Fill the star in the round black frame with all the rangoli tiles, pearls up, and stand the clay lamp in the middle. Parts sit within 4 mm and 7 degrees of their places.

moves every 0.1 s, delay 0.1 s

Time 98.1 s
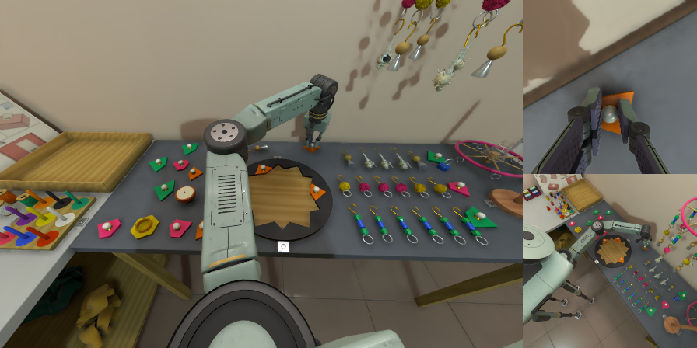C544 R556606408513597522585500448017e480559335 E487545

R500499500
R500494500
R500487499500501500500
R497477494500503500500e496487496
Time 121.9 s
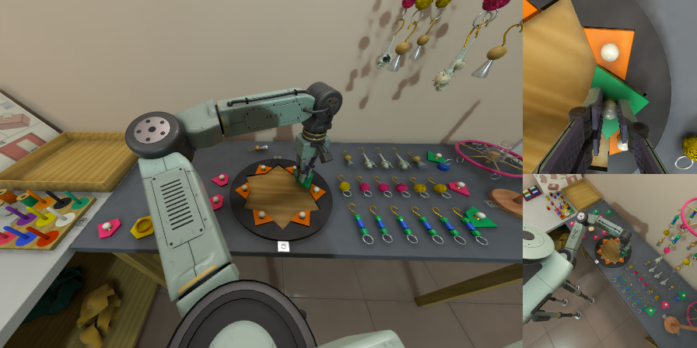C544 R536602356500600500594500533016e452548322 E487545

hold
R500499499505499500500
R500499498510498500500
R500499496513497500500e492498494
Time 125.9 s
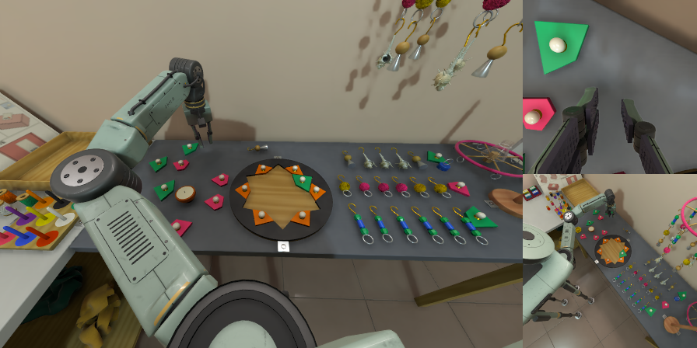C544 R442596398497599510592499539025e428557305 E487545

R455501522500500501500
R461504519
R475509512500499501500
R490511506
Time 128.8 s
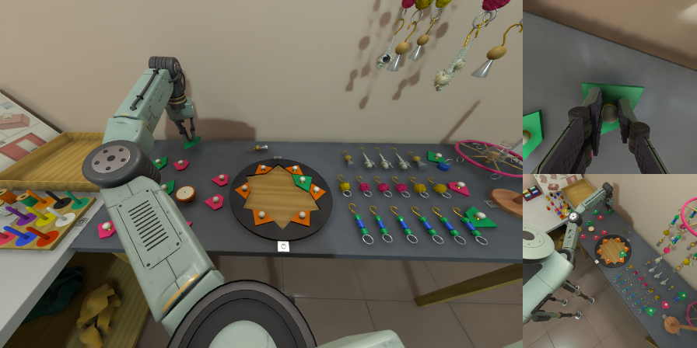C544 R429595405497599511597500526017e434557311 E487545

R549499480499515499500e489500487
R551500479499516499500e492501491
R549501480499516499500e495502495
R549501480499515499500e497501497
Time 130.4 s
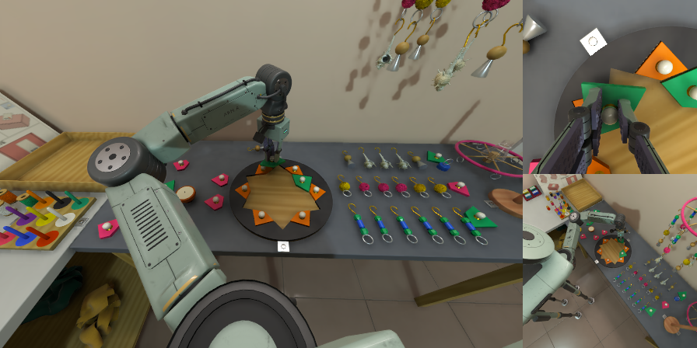C544 R512595370506599509579501438017e437557314 E487545

R506515498500510500500
R500509500
hold
R499500500500500500500
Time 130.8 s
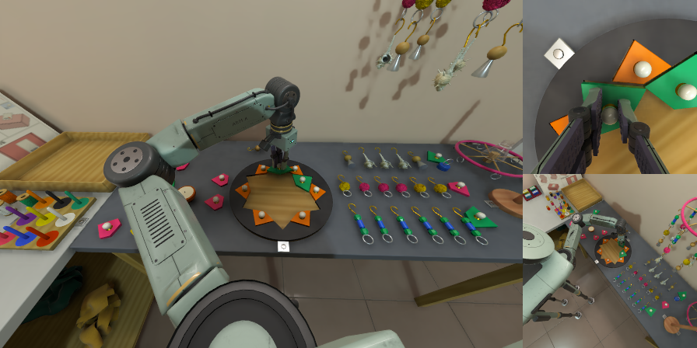C544 R517601369507599507569500428017e439561316 E487545

hold
hold
R500503499
R500507499
R499508500
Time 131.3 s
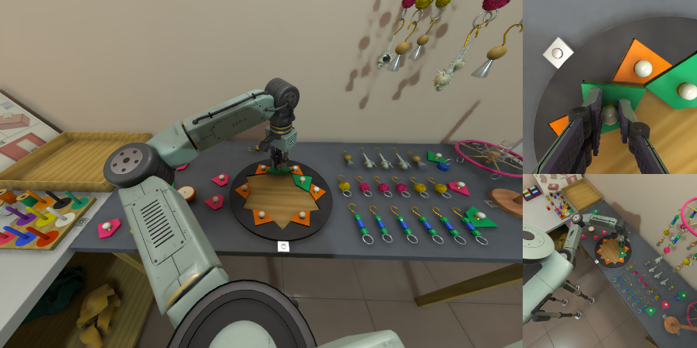C544 R517602368507599507569500428017e439561316 E487545

R499507501
R500506501
R501504500500499500510
R501502500500499500508
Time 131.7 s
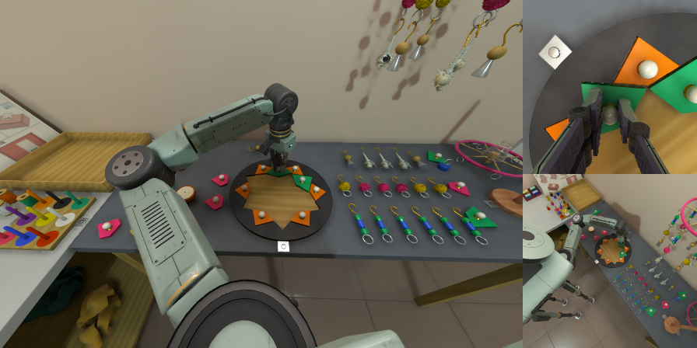C544 R517605369507599507569500428017e438563316 E487545

hold
hold
R499499500
R499494500
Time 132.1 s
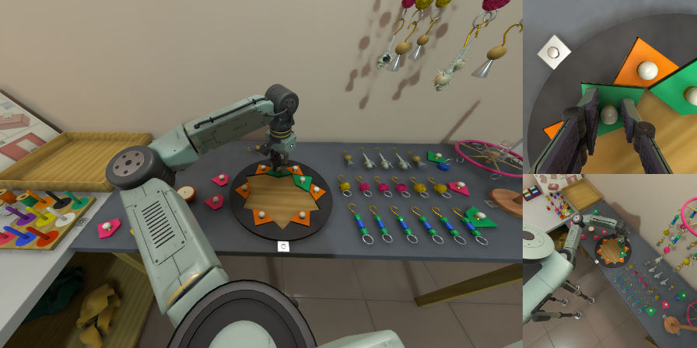C544 R517605369507599507570500428025e438563316 E487545

R498486500e500491498
R487478501500498500500e495488493
R472476503499496500500e489488487
R456483505498495500500e481495481
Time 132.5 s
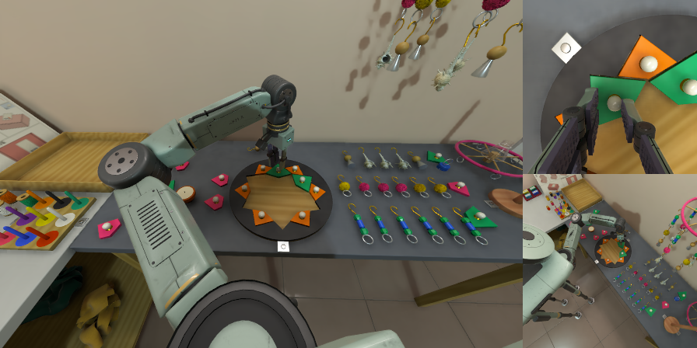C544 R513599369507599507571500430025e437560315 E487545

R447493506499495501500e477500477
R443499506499494501500e477503476
R442500506499494501500e479494473
R442500506499495501500e482487472
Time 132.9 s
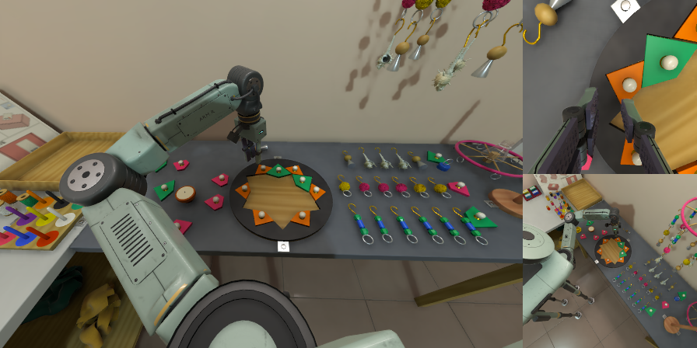C544 R491595371506600506577499436025e429560306 E487545

R442500505499495502500e485491476
R443500506499494501500e487499481
R443500506499494501500e489502484
R442500506499495501500e491502486
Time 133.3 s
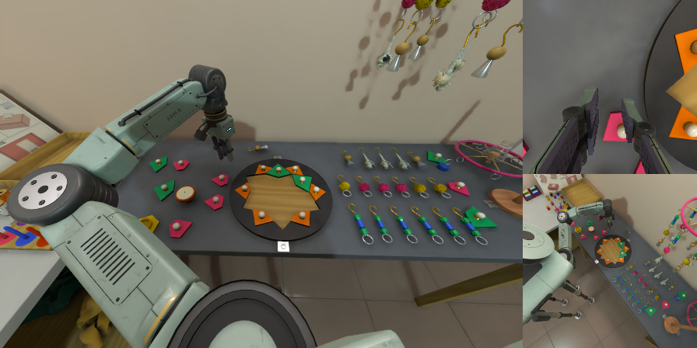C544 R466596374505600505581499442025e421557295 E487545

R441500506499495502500e493501488
R442500506499494502500e495500491
R443500506499494501500e497500495
R443500506499495501500e498501496
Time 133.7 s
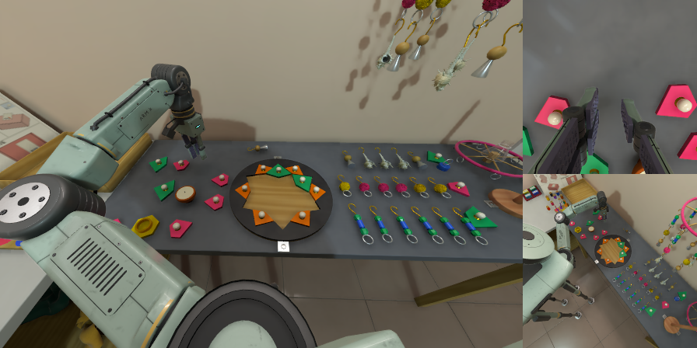C544 R441595376503600503586499449025e418558290 E487545

R441500506499495502500e500500499
R442501506499494502500e503497505
R445501506499494502500e505498508
R448502506500495502500e506499511
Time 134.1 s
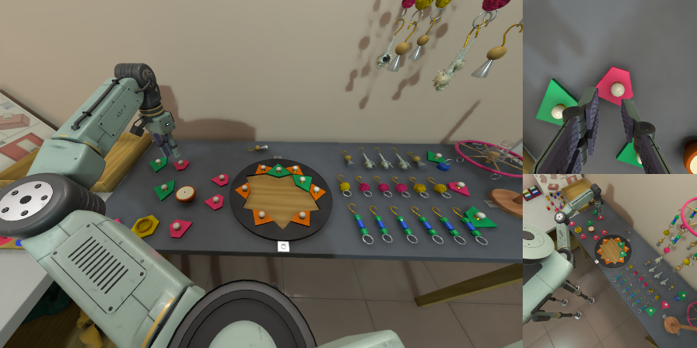C544 R416596379502600501590499456025e418557290 E487545

R454504505500495502500e507499513
R470509504499495502500
R489511503
R499508502500498501500
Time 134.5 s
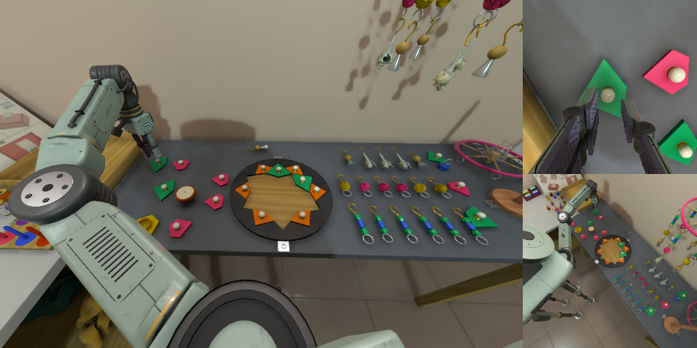C544 R400598380501600500593499462025e421557295 E487545

R500503500
hold
hold
R501509501
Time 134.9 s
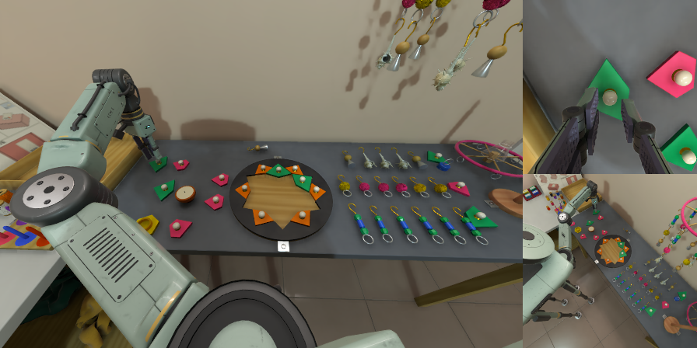C544 R400600380500600500593500464025e421559295 E487545

R501517501
R500518501
R500513500
R500506500
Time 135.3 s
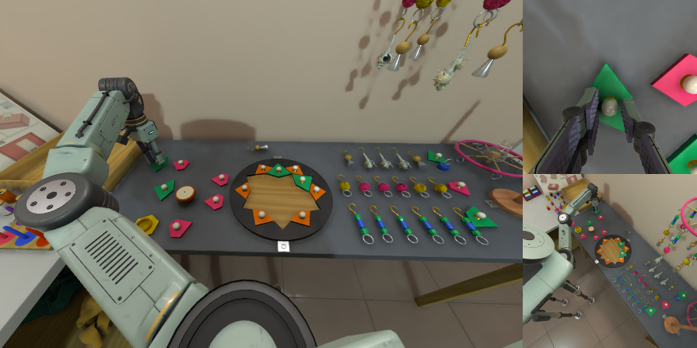C544 R400605381500600500593500464025e420562295 E487545

hold
hold
R500500500500501500475
hold
R500500500500500500500
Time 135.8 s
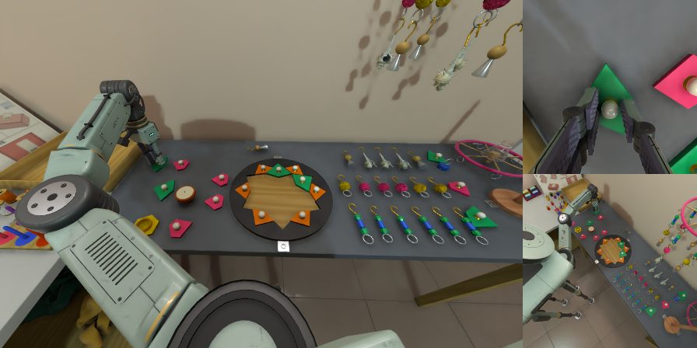C544 R400606381500600500593500463025e420562294 E487545

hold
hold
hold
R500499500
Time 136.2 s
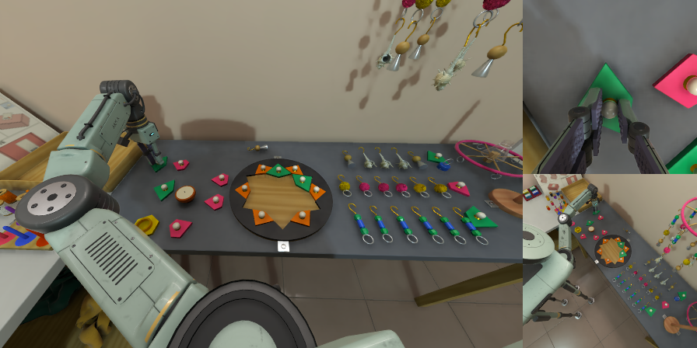C544 R400607381500600500593500463016e419563294 E487545

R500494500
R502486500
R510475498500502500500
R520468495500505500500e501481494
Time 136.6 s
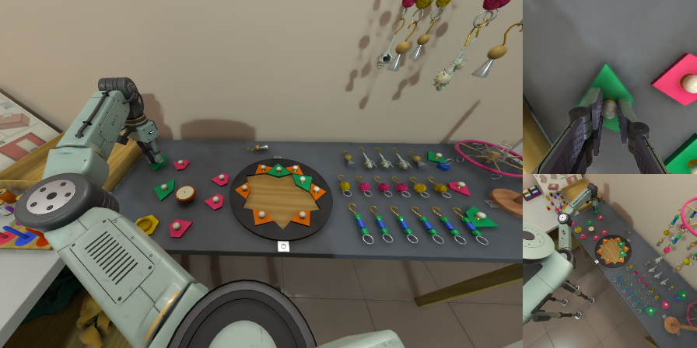C544 R400604381500600500593500463016e420561295 E487545

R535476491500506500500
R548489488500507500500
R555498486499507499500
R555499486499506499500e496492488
